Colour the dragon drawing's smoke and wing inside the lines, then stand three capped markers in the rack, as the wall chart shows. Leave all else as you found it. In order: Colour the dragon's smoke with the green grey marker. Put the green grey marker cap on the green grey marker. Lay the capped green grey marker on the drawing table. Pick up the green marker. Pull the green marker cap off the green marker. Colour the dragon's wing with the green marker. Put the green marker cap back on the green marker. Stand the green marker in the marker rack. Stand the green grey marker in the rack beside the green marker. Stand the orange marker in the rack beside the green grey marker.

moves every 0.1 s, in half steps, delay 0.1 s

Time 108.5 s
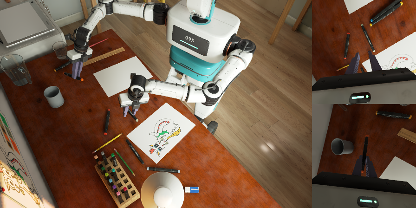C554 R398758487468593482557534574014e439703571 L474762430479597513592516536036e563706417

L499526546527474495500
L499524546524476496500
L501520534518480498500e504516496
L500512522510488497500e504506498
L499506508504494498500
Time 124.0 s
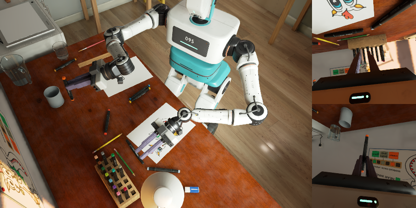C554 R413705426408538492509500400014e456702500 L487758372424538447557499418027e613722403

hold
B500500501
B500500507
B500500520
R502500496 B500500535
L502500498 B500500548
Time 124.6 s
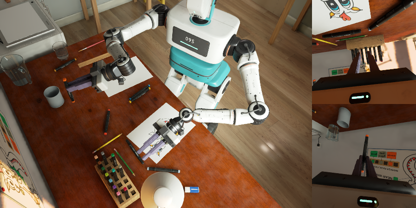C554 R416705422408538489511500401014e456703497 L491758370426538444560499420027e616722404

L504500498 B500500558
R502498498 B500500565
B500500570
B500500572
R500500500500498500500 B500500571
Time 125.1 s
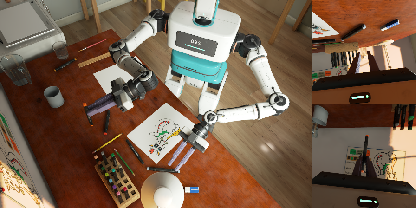C554 R443705389413538469533500406014e466702472 L529758356440538429576499435027e642722418

L500500500 B500500566
B500500558
B500500548
R498500502 L498500500 B500500535
B500500521
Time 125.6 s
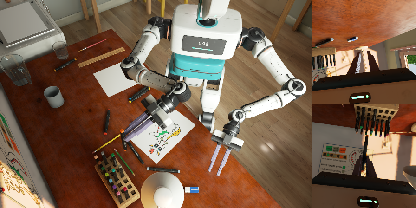C554 R479705363423538449555500417014e481703449 L570758351458538417589499455027e666722438

R496500502 L496500500 B500500508
R496500502 L496500500
hold
hold
hold
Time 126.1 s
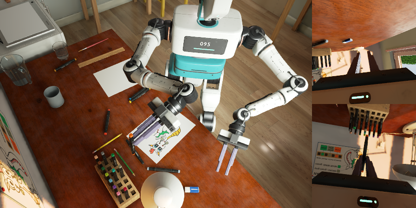C554 R484705360425538446558500419014e483703446 L576758351462538416591499458027e669722441

R499514492
R498532480
R499558466
R500580458
R499592454500500500500
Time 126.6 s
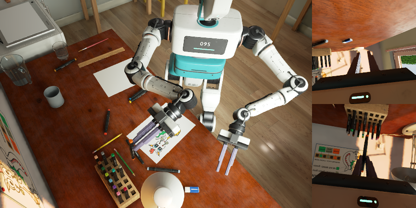C554 R484712356425538446558500419014e485706445 L576758351462538416591499458027e669722441

R499596456
R496590459
R494578465
R487556473498500500500
R482534480
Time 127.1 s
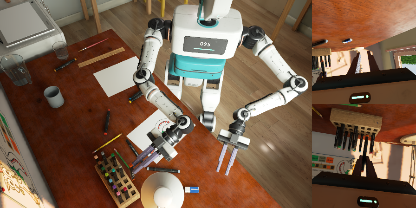C554 R483736345424538447558501418014e494716444 L576758351462538416591499459027e669722441

R489516491
R496504498
hold
hold
hold
hold
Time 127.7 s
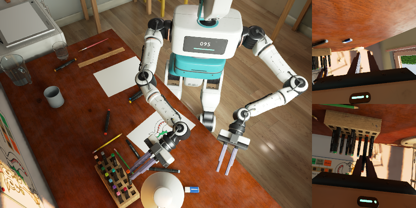C554 R481741342424537447558500418014e496717444 L576758351462538416591499458027e669722441

hold
R500498500
hold
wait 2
R494510495
R491520493
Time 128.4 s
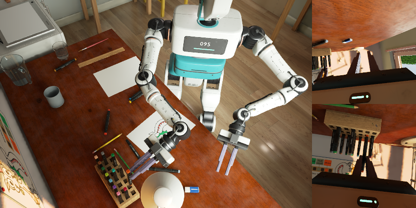C554 R480741342424537447558500418014e496717444 L576758351462538416591499458027e669722441

R494526495
R498528498
R500538500
R500546500
R502544500
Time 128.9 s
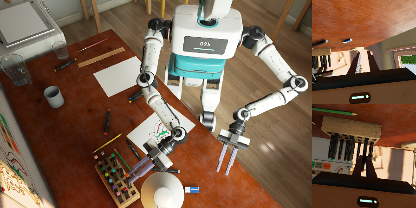C554 R479750341424537447557500418014e497720444 L576758351462538416591499458027e669722441

R502534500
R500518500
R500506500
hold
hold
R500500500502500500513
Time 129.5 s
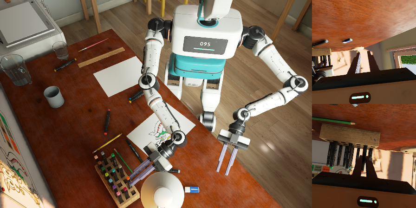C554 R479756341424537447558500418014e499723445 L576758351462538416591499458027e669722441

hold
hold
hold
hold
hold
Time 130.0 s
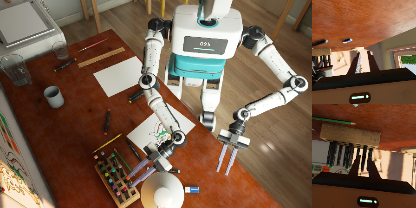C554 R479756341424538447558501418027e499723445 L576758351462538416591499458027e669722441

R502498502
R511494509
R520488516500500500533
R536480526
R549472535
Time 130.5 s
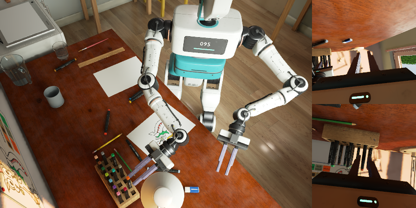C554 R482754343424538447558501418027e498723445 L576758351462538416591499458027e669722441

R558462540
R558456542500502500500
R545464533
R530476521
R513488509
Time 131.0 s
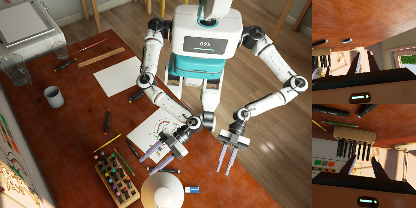C554 R496745353424538447558500418060e497722445 L576758351462537416591499458027e669722441

R504496502
hold
hold
hold
hold
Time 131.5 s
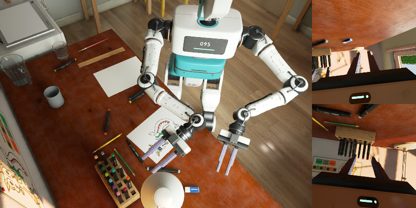C554 R498743354424538447557500418060e498722445 L576758351462538416591499458027e669722441

hold
hold
hold
hold
hold
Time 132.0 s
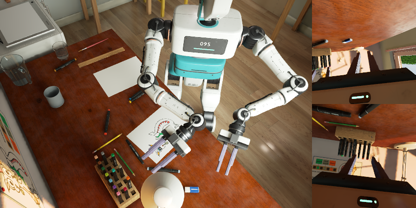C554 R498743354424538447557500418060e498722445 L576758351462538416591499458027e669722441

done
